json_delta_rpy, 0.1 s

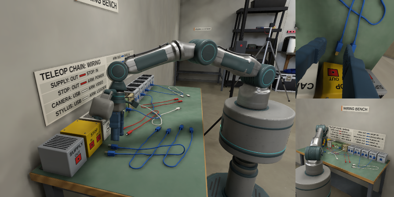R 485 653 875, -10 25 -96, -35 90 27, 40. Base. Camera 93 1097 1239, 46 -82 -34, -87 -49 0

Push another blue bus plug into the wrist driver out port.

{"arm": {"position": {"x": -0.9, "y": 1.9, "z": -8.7}, "rotation": {"roll": 0.2, "pitch": 0.2, "yaw": -2.0}, "grip": 0.33}}
